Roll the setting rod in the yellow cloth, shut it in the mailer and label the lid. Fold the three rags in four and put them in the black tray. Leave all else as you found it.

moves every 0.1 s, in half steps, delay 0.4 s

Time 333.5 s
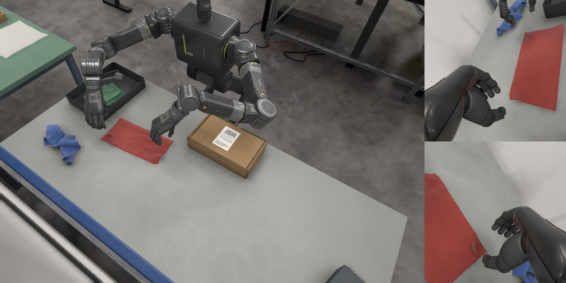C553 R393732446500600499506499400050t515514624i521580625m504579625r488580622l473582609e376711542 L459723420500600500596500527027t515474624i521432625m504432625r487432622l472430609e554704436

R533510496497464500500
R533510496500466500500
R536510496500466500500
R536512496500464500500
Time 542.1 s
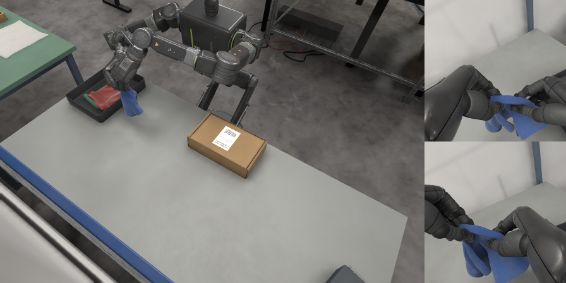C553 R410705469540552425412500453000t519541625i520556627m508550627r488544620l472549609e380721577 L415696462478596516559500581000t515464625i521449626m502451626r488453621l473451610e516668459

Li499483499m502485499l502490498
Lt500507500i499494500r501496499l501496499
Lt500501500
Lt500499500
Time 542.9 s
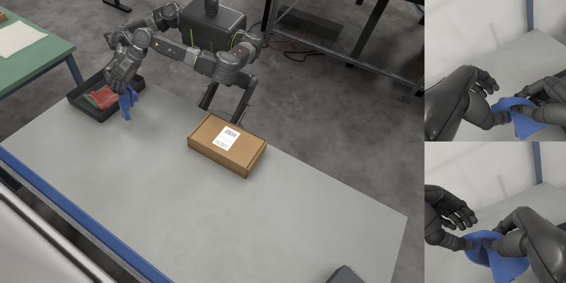C553 R410705469540552425412500453000t519541625i520556627m508550627r488544620l472549609e380721577 L415695462478596516559500581042t515482625i520425626m504425625r487425622l473423609e516668459

R491502508503498503500 L522472489498508501500
R489498509507494505500 L527470485496514501500
R485494510511490509500 L531470481493520501500
R483494511515486511500 L534474482493524501500
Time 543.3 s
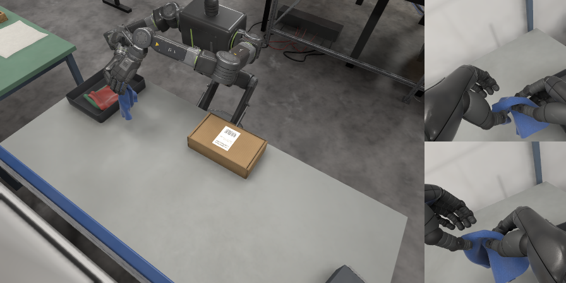C553 R409706470540552425412500453000t519541625i520556627m508550627r488544620l472549609e380721578 L415695462478596516559500581040t515481624i520426626m504426625r487425622l473423609e517668458

R483492511517484514500 L534478485493524501500
R483492511517484514500 L532482486493524501500
R483490511517484514500 L531484487493524501500
R485490510516484513500 L529490488493526501500
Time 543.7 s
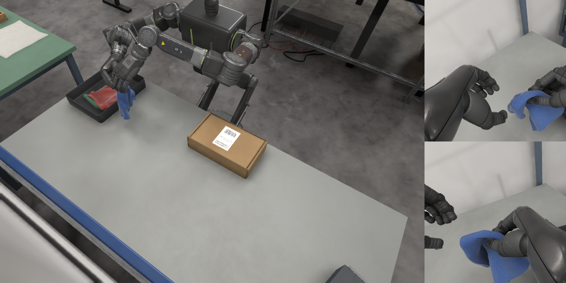C553 R406706472542558430415499448000t519541625i520556627m508550627r488544620l472549609e379719580 L421689458479597515568503573040t515481624i520426626m504426625r487425622l473423609e522668457

R485490510516486513500 L528496492493526501500e526506491
R488492510514486514500 L527500495493526501500
R491488511514486514500 L528502500493524501500
R491490511516486513500 L530506501493524501500
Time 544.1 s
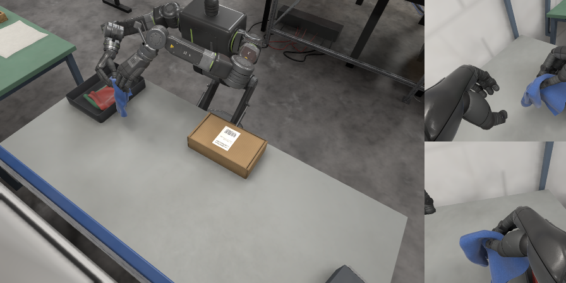C553 R402705474543570443421498438000t519541625i520556627m508550627r488544620l472549609e377714582 L427686455481597513580507560040t515481624i520426626m504426625r487425622l473423609e528669454

R491488511516486513500 L528510505493526501500
R491488511516486513500 L528512505493526501500
R493488511514486514500 L528512508493526501500
R493490511514486514500 L525512511493526501500
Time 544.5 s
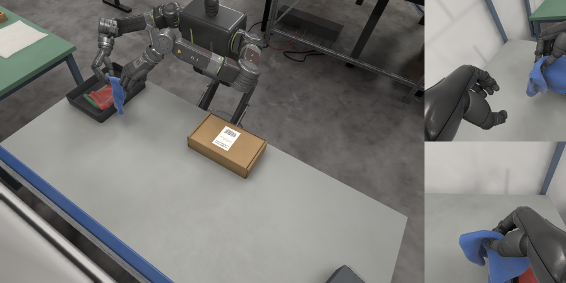C553 R399704477541579455428498430000t519541625i520556627m508550627r488544620l472549609e377709581 L432686455483598511589510544040t515481624i520426626m504426625r488425622l473423609e534671452

R495490512516484513500 L523512512493526501500
R492492512516486513500t500535482 L520516515494524500500
R492494512516486513500 L520516515494524500500
R493494511516486513500 L518518516493526501500
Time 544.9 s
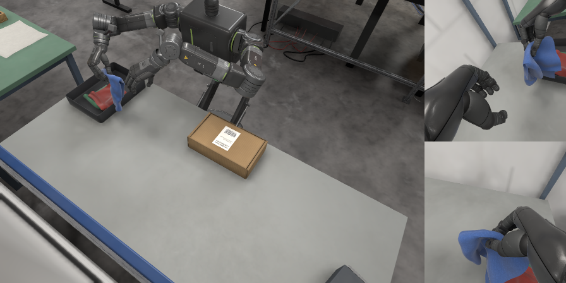C553 R397703479537587468436499423000t519541625i520556627m508550627r488544620l472549609e376705578 L437689456485598509596513526040t515481624i520426626m504426625r488425622l473423609e540676450

R495494512516486513500 L517522517493526501500
R495492512514486514500 L518524519493526501500
R495494512514486514500 L520526520493524501500
R495496512515486511500 L518526519493524501500
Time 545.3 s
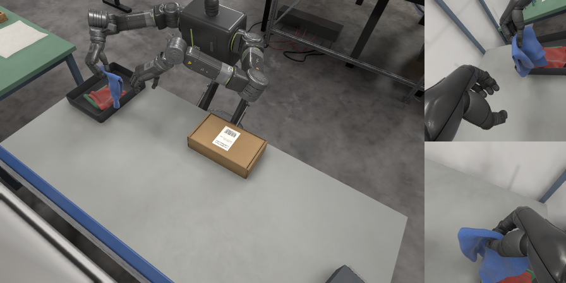C553 R394702482532593482444503417000t519541625i520556627m508550627r488544620l472549609e376701575 L441693458486599507599514507040t515481624i520426626m504426625r488425622l473423609e543680448

R498496510512488508500 L513522515496520501500
R499496508508492506500 L510514512497514500500e504508499
R500498506504496505500 L506506508e503498500
L504500505498502501500
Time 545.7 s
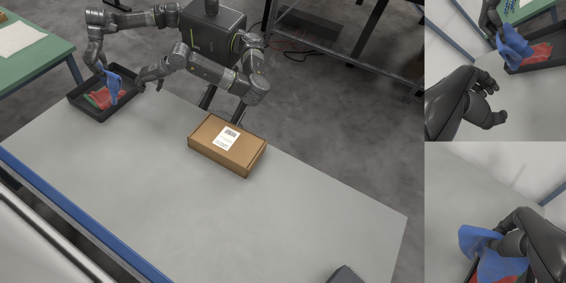C553 R392702485524597496453508412000t519541625i520556627m508550627r488544620l472549609e377697573 L444699462486599503598514488040t515481624i520426626m504426625r488425622l473423609e545684448

hold
hold
R503496500
hold
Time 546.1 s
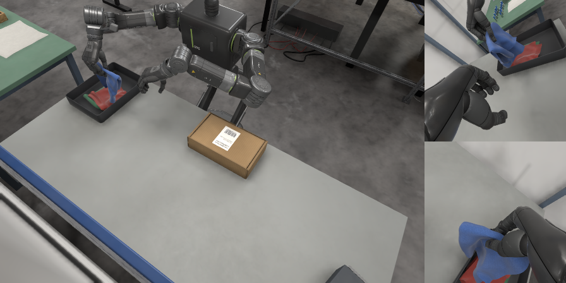C553 R392701487520598502457510410000t520541625i520556627m508550627r488544620l472549609e377696571 L446701464486599503597514480040t515481624i520426626m504426625r487425622l473423609e547687447

hold
hold
hold
hold
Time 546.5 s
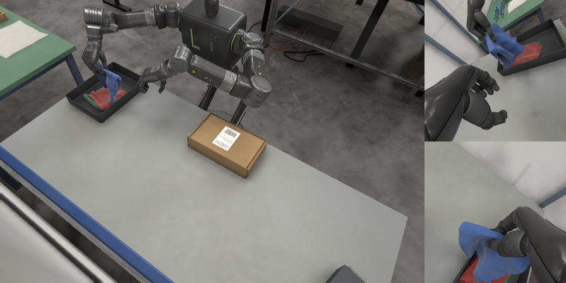C553 R392701487520598502457510410000t520541625i520556627m508550627r488544620l472549609e377696571 L446701464486599502597514480040t515481624i520426626m504426625r488425622l473423609e547687447

hold
hold
hold
R499498508500496500500 L500500503
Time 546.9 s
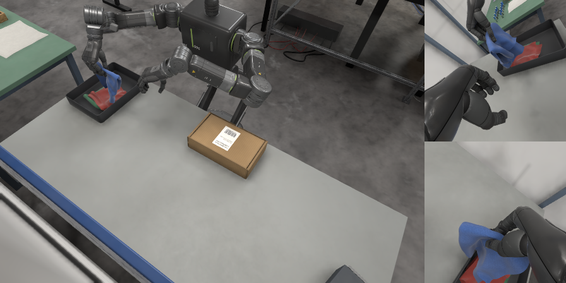C553 R392701487520598502457510410000t520541625i520556627m508550627r488544620l472549609e377695571 L446701464486599502597514480040t515481624i520426626m504426625r488425622l473423609e547687447

R497498518500490500500 L497504505
R495500528500486500500 L494508508500502500500
R494500534502482499500 L491510511
R494502536502480499500 L488512510499502498500
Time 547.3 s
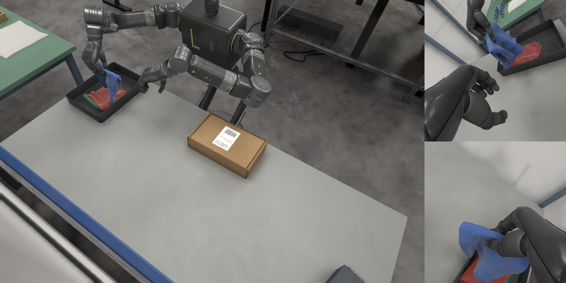C553 R392701487520598502457510410000t520541625i520556627m508550627r488544620l472549609e377695571 L446701464486599502597514480040t515481624i520426626m504426625r488425622l473423609e547687447

R496502535502478499500 L488512510
R496504535501478502500e496502532 L489512512
R496504535501478502500 L489512512500502500500
R498504535502480499500 L489514512
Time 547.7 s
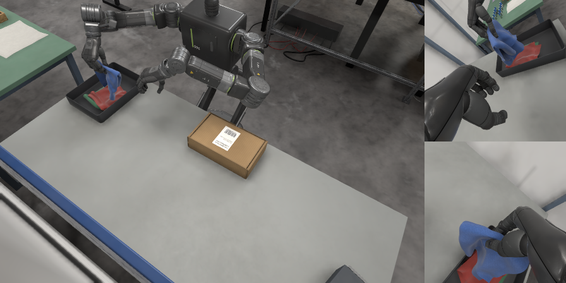C553 R390702492520598504467511406000t520541625i520556627m508550627r488544620l472549609e376697576 L444704465486599503597514479040t515481624i520426626m504426625r488425622l473423609e545687447

R501506536502480499500 L486514512500502500500
R502508537502480499500 L488514513
R504508539503480500500 L488514513500502500500
R505510540503480500500 L486516514
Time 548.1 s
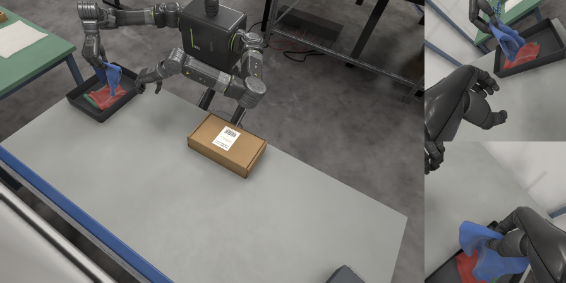C553 R388703500519598508482511402000t520541625i520556627m508549627r488544620l472549609e375697582 L441707468487599502597513478040t515481624i520426626m504426625r487425622l473423609e542688447

R507512539503478500500 L483516514500502500500
R506516532502478499500 L484518516500502497500
R505516522502480499500 L484518516
R506520513503488500500 L483518514500502500500
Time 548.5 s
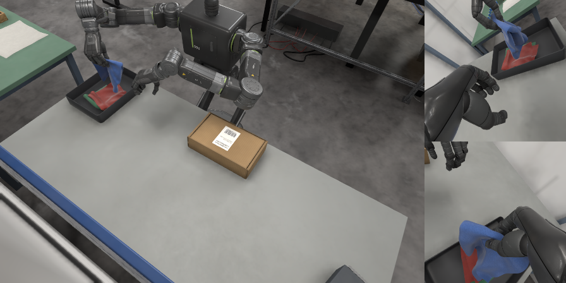C553 R388705508518598512496513401000t520541625i520556627m508549627r488544620l472549609e375699589 L437710470488599503596513476040t515481624i520426626m504426625r488425622l473423609e539690448

R508522509503494500500 L483520514500504500500
R507526505504498499500 L482520515
R505526503504498499500 L480520520499502498500
R504522502 L484518516e483500504
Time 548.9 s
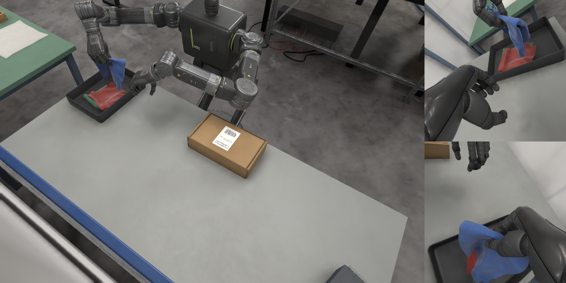C553 R389709514516597516510514402000t520541625i520556627m508549627r488544620l472549609e375701594 L433714473489599503596511475040t515481624i520426626m504426625r488425622l473423609e535691448

R504516502501500502500 L489514512
R504508502501500502500 L497504505
hold
L503498500
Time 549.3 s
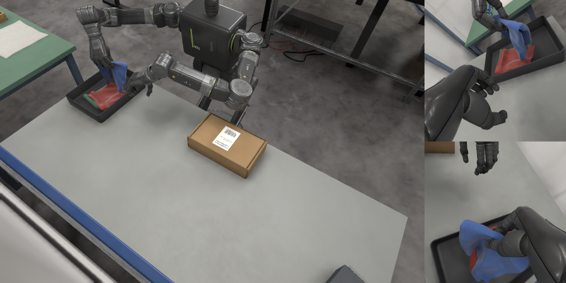C553 R390715515516597519513517402000t520541625i520556627m508549627r488544620l472549609e375703596 L429719477490599503596510473040t515481624i520426626m504426625r488425622l473423609e530693449

hold
hold
hold
hold
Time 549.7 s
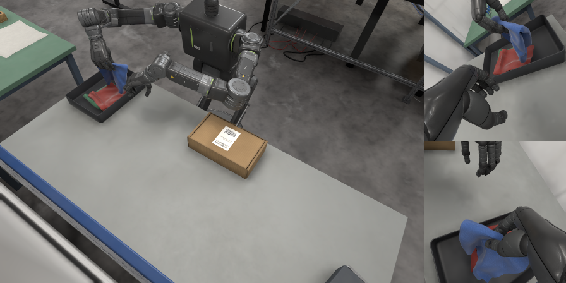C553 R390717515516597519513517402000t520541625i520556627m508549627r488544620l472549609e375703596 L428720477490599503596510473040t515481624i520426626m504426625r488425622l473423609e529693450

hold
hold
hold
hold
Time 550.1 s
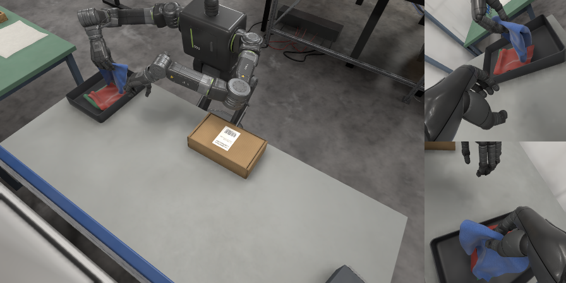C553 R390717515516597519513517402000t520541625i520556627m508549627r488544620l472549609e375703596 L428720477490599503596510473040t515481624i520426626m504426625r488425622l473423609e529693450

R502502499
R499508496503502500500
R496514493507504499500
R491516489508508501500
R487514488508510501500
R486510486507512499500
R484508484507514499500
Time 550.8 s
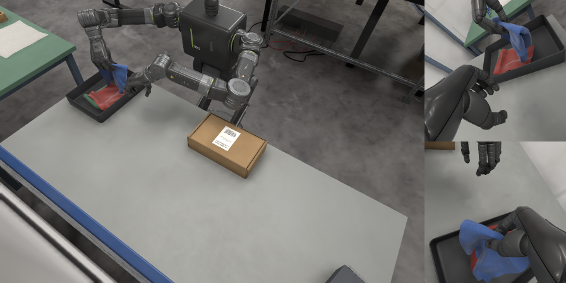C553 R389718515516597520512518402000t520541625i520556627m508549627r488544620l472549609e375704596 L428720477490599503596510473040t515481624i520426626m504426625r488425622l473423609e529693450

R483508486506514500500
R482510484506514500500
R483510483507514499500
R484510484507512499500
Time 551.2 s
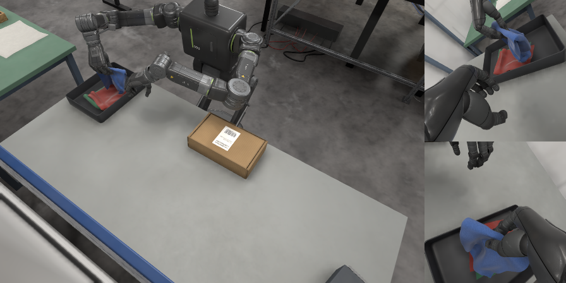C553 R387721512518595524506524403000t520541625i520556627m508549627r488544620l472549609e375704592 L428720477490599503596510473040t515481624i520426626m504426625r488425622l473423609e529693450

R484512484507512499500
R484514484507512499500
R486512486507512499500
R488510489506510500500
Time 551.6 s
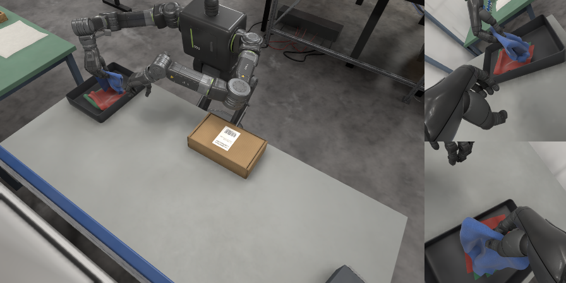C553 R382724509521594527496529404000t520541625i520556627m508549627r488544620l472549609e375705589 L428720477490599503596510473040t515481624i520426626m504426625r488425622l473423609e529693450

R492506491503508500500
R498502494
hold
hold
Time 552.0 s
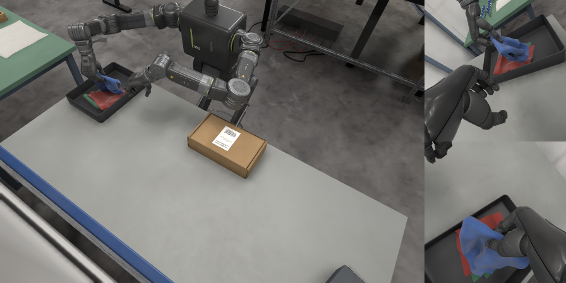C553 R379727505525592530488534407000t520541625i520556627m508549627r488544620l472549609e376705584 L428720477490599503596510473040t515481624i520426626m504426625r488425622l473423609e529693450

hold
R499498498502502499500
R494500492504506499500
R490502488504510499500
R486502486504514499500e500492482
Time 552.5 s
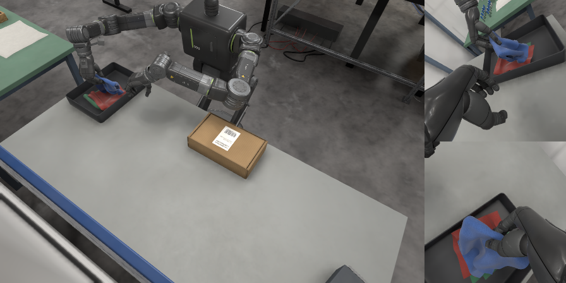C553 R377728504526592530485535408000t520541625i520556627m508549627r488544620l472549609e376705583 L428720477490599503596510473040t515481624i520426626m504426625r488425622l473423609e529693450

R484502484506516498500e502490480
R483504483506514498500
R484506484506514498500
R486508486504514499500 L503498500500502500500
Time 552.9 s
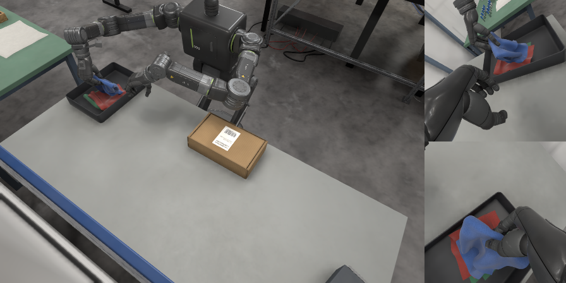C553 R375729502529591531481538409000t520541625i520556627m508549627r488544620l472549609e376705581 L428720477490599503596510473040t515481624i520426626m504426625r488425622l473423609e529693450

R486508486504516499500
R486508486504516499500
R487510488506514498500
R485512489505514496500
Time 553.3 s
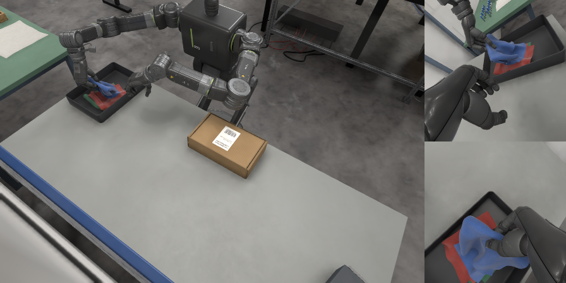C553 R372730499534588532472542414000t520541625i520556627m508549627r488544620l472549609e377704577 L428720477490599503596510473040t515481624i520426626m504426625r488425622l473423609e529693450

R487514488505514496500
R488514489504516499500
R492516494504514499500
R496516495503512497500
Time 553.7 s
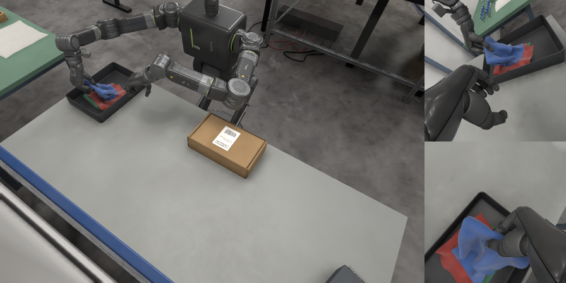C553 R368733496539587531464546419000t520541625i520556627m508550627r488544620l472549609e377704573 L428720477490599503596510473040t515481624i520426626m504426625r488425622l473423609e529693450

R497518497502508499500
R497520497
R498522501498502501500
R500522500500504500500
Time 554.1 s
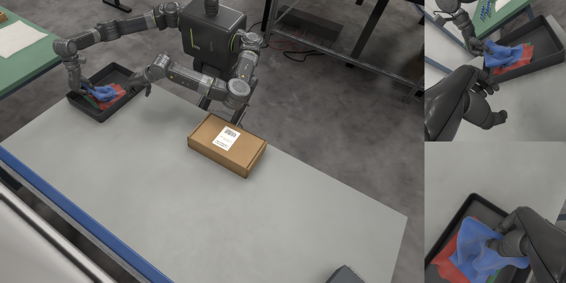C553 R366736494544585530457549424000t520541625i520556627m508550627r488544620l472549609e378704570 L428720477490599503596510473040t515481624i520426626m504426625r488425622l473423609e529693450

R501518502
R503514500500502500500
hold
hold
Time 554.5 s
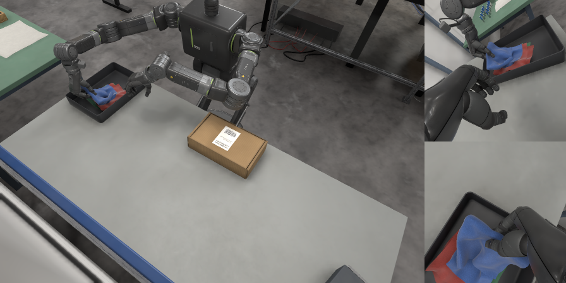C553 R365741493545585528454549426000t520541625i520556627m508550627r488544620l472549609e378706570 L428720477490599503596510473040t515481624i520426626m504426625r488425622l473423609e529693450

hold
hold
R503498500 L489500512498500501500t500504500i501496500m500495500r500496500l500496500
L475504526495500504500t500505500i501495500r500495500l500495500
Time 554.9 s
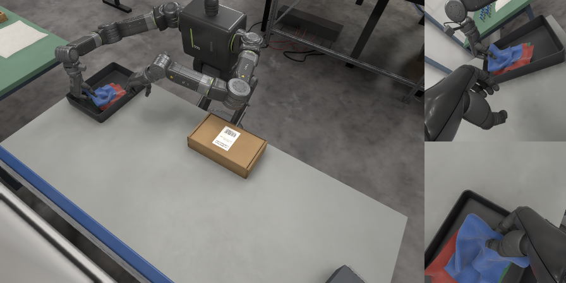C553 R365744493546584528453550427000t520541625i520556627m508550627r488544620l472549609e378708571 L428720477490599503596510473040t515481624i520426626m504426625r488425622l473423609e529693450

L457508542491502505500
L445512549488502505500
L437518553488502505500
L439522549488502505500
L441524547487502506500e436496533
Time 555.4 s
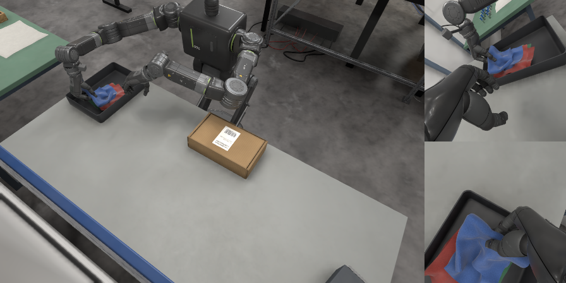C553 R365744493546584528453549427000t520541625i520556627m508550627r488544620l472549609e378708571 L424721480489599501595511472048t515484624i521422626m504422625r487421622l473419609e526693450

L442526546487502506500e440496535
L442528543490502506500
L443532540490502506500
L440540535491502505500
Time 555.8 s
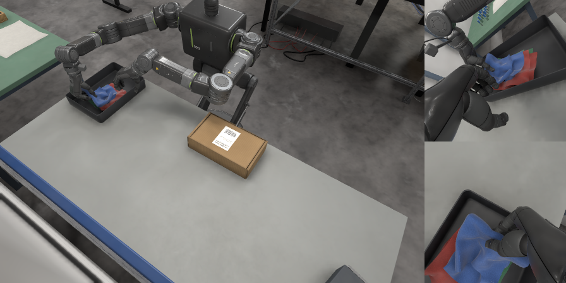C553 R365744493546584528453549427000t520541625i520556627m508550627r488544620l472549609e378708571 L410725490486599492595511470050t515486624i521421626m504421625r487420622l473418609e513693456

L442540530491502505500
L453536521493502504500
L468526514
L485514507497500503500
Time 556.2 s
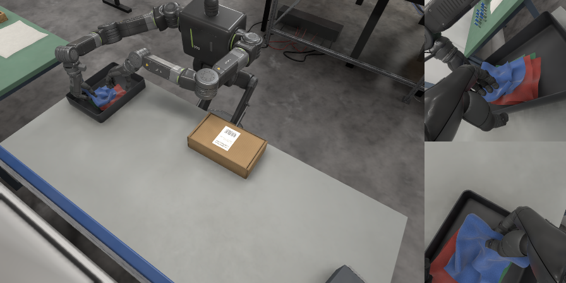C553 R365744493546584528453549427000t520541625i520556627m508550627r488544620l472549609e378708570 L397732499483597485594511467050t515486624i521421626m504421625r487420622l473418609e500693463

L497504503
hold
hold
L498504501
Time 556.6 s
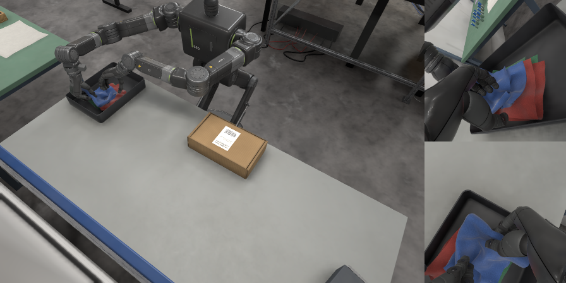C553 R365744493546584528453549427000t520541625i520556627m508550627r488544620l472549609e378708570 L388740503481596481593511466050t515486624i521421626m504421625r487420622l473418609e492697471

L496510501
L493520501
L493526498
L495530497e494514508
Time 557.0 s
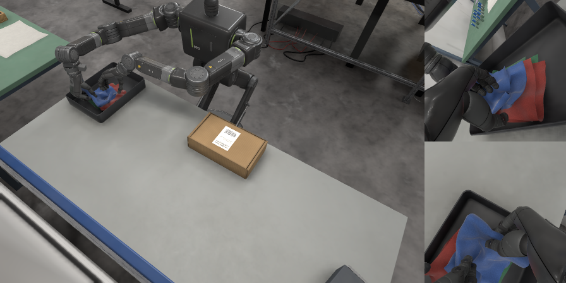C553 R365744493546584528453549427000t520541625i520556627m508550627r488544620l472549609e378708570 L387740503481596480593512466050t515486624i521421626m504421625r487420622l473418609e491698472

L496530495e495512507
L499526496
L500518497
L503508500
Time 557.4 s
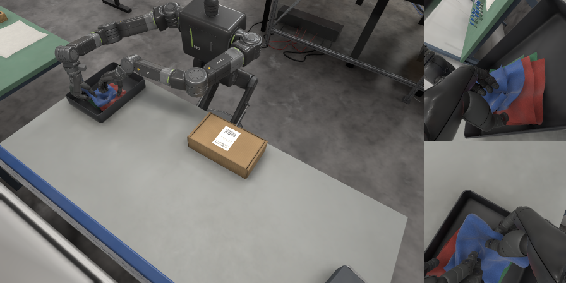C553 R365744493546584528453549427000t520541625i520556627m508550627r488544620l472549609e378708570 L385745502481596480593512466050t515486624i521421626m504421625r487420622l473418609e490700473

hold
hold
hold
L503496500t500496500i500503500m500503500r500503500l500502500
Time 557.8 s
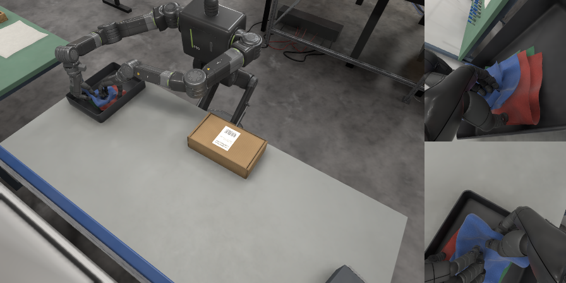C553 R365744493546584528453549427000t520541625i520556627m508550627r488544620l472549609e378708570 L384750502481596480593512466050t515486624i521421626m504421625r487420622l473418609e489703474

L503494500t500494500i500505500m500505500r500505500l500505500
L503492500t500494500i500505500r500505500
L503492500t500495500i500506500m500505500r500505500l500505500
Lt500496500i500506500m500505500r500505500l500505500
Lt500496500i500506500r500505500
Lt500496500i500506500m500505500r500505500l500505500
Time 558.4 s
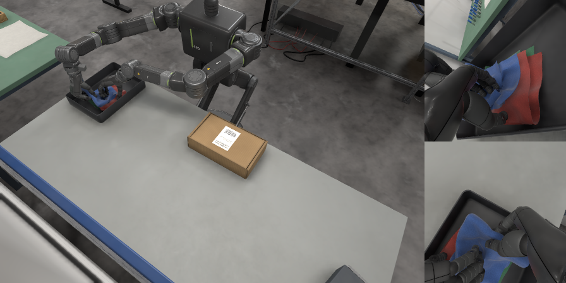C553 R365744493546584528453549427000t520541625i520556627m508550627r488544620l472549609e378708570 L384750502480596480593512466043t515482624i521424626m504424625r487424622l473421609e489703474

Lt500496500i500506500m500505500r500506500l500505500
Lt499496500i500506500r500505500l500505500
Lt499496500i500506500m499505500r500506500l500505500
Lt500495500i500507500m499505500r500506500l500505500
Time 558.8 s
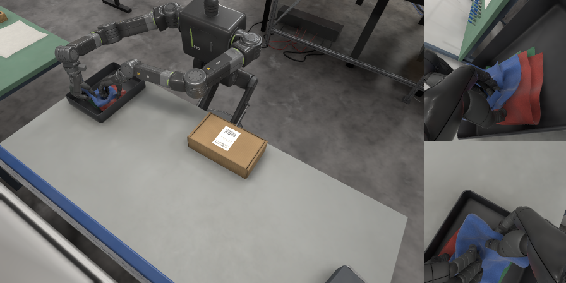C553 R365744493546584528453549427000t520541625i520556627m508550627r488544620l472549609e378708570 L384749502480596480593512466032t515477624i521431626m504430625r488429622l473427609e489702474

Lt500495500i500507500m500505500r500506500l500505500
Lt500495500i500507499m500505500r500506500l500505500
Lt500495500i500507499m500505500r500506500l500505500
Lt500494500i500507499m500505500r500506500l500505500
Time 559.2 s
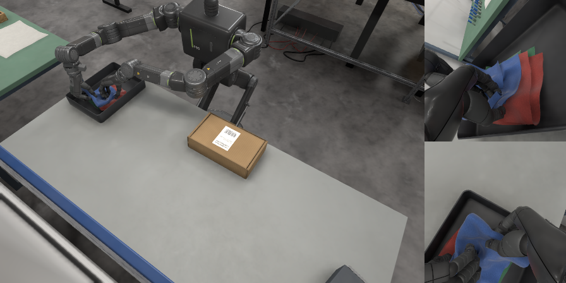C553 R365744493546584528453549427000t520541625i520556627m508550627r488544620l472549609e378708570 L384749501481596480593512466021t515472625i521438626m504436625r488436622l472433609e489702474

Lt500494500m500505500r500506500l500505500
Lt500493499i499506499m500505500r500506500l500505500
Lt500491499i499507499m500505500r500506500l500506500
Lt500495499i499503499m500506500r500505499l500506500
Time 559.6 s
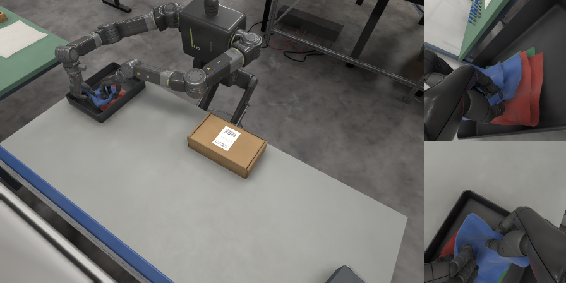C553 R365744493546584528453549427000t520541625i520556627m508550627r488544620l472549609e378708570 L384749502480596480593512466010t515468625i522445626m504442625r487444622l472439609e489702474

Lm500506500l501506500
Lt500492498i500502499
Lt501479494i499509497m501504497
Lt502466487i499515493m501506495
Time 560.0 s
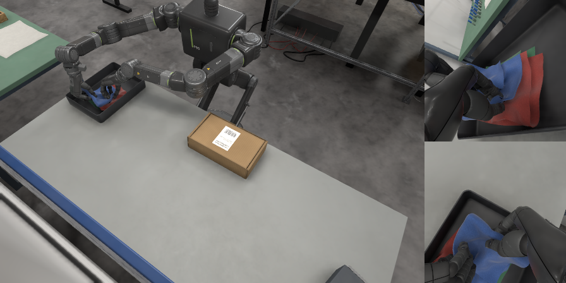C553 R365744493546584528453549427000t520541625i520556627m508550627r488544620l472549609e378708570 L384749502480596480593512466006t515467626i521447626m504446626r487451622l472446609e489702474

Lt504459481i498520491m501508494
hold
hold
hold
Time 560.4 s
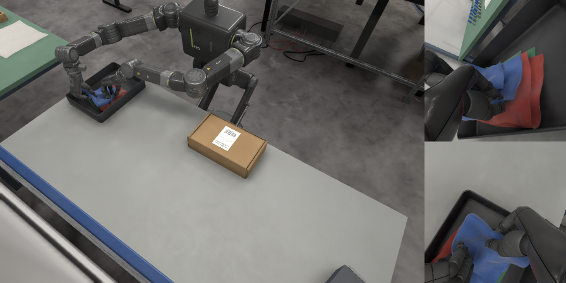C553 R365744493546584528453549427000t520541625i520556627m508550627r488544620l472549609e378708570 L384749502480596480593512466002t516467626i521450626m504450626r487453621l473451609e489702474

R503494500i499478490
R503492500t498525488i500484494m497493496r499506501l499505501
R503490500t496502496i500502499m496508498r499517503l498513501 Lt503462482
R503488500t495484499i499513499m498519499r499528503l500523500
R503488500t495480499i499515499m498522499r500519501l501517500
